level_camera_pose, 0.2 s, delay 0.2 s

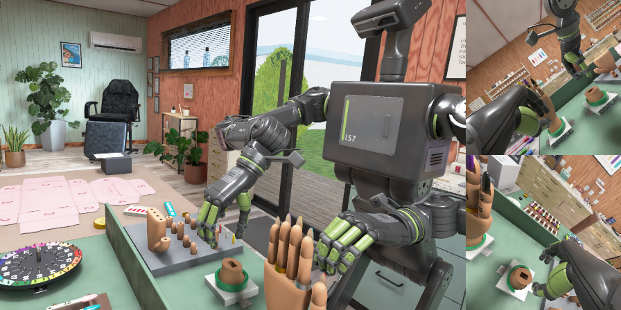R 2 285 560, 0 100 0, -85 0 -53, 47, tips 15 16 124, 24 78 126, 6 78 125, -10 40 66, -21 39 59. L 173 278 465, -63 75 -20, 71 66 24, 8, tips 15 -36 124, 21 -58 125, 4 -58 125, -12 -58 122, -28 -60 109. Camera 1218, 1 21 98, 100 -6 0
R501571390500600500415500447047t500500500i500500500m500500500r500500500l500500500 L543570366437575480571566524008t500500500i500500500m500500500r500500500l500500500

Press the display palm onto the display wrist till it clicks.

R481568402500600500415500447036t500508499i500493499m500495499l500500499 L543569366437575480571566524008m500500501
